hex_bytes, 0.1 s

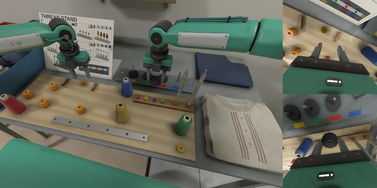R 70 424 445, -1 100 -1, 97 1 -22, 52. L -275 431 469, 0 100 0, 100 0 0, 54. Base. Head 15 50. Camera 537, 1 77 64, 100 -1 0

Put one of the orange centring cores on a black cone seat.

8F88A17A780080080098C7D16CB8078057F67E4832800800800800800
